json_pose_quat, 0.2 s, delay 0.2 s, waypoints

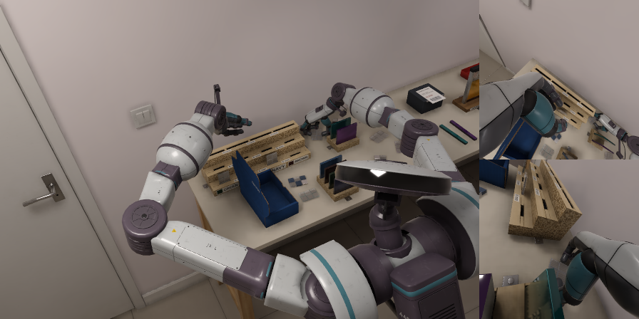R 974 -316 2, -1 -1 -100, 55 83 -1, 25, tips 24 26 134, 25 88 135, 8 55 85. L 832 89 329, 7 -85 -52, -65 -44 62, 32, tips 22 -32 153, 29 -84 154, 6 -84 154. Base. Camera -408 534 1361, 70 -23 -67, -41 -91 -11
{"right": {"position": [0.974, -0.316, 0.002], "rotation": [0.002, -0.290, -0.957, 0.004], "gripper": 0.025, "thumb": [0.024, 0.026, 0.134], "index": [0.025, 0.088, 0.135], "middle": [0.008, 0.055, 0.085]}, "left": {"position": [0.832, 0.089, 0.329], "rotation": [0.446, 0.825, -0.287, 0.198], "gripper": 0.032, "thumb": [0.022, -0.032, 0.153], "index": [0.029, -0.084, 0.154], "middle": [0.006, -0.084, 0.154]}, "base": [0.000, 0.000, 0.000]}

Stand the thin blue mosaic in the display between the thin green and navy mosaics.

{"right": {"position": [0.974, -0.315, 0.033], "rotation": [0.000, -0.291, -0.957, 0.003], "gripper": 0.011, "thumb": [0.024, 0.033, 0.132], "index": [0.026, 0.082, 0.134], "middle": [0.008, 0.055, 0.080]}, "left": {"position": [0.872, 0.007, 0.299], "rotation": [0.485, 0.844, -0.185, 0.134], "gripper": 0.033, "thumb": [0.022, -0.031, 0.153], "middle": [0.006, -0.085, 0.154]}}
